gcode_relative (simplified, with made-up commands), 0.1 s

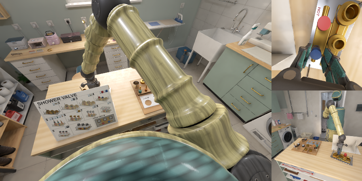R 737 146 924, 0 0 -100, 97 -24 0, 41. Base. Head -16 50. Camera 124 -21 1615, 61 -17 -77, -27 -96 0

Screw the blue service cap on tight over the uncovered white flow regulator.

G91 G1 X-0.5 Y0.1 Z0.3 A0.1 B0.0 C2.4 S41.3
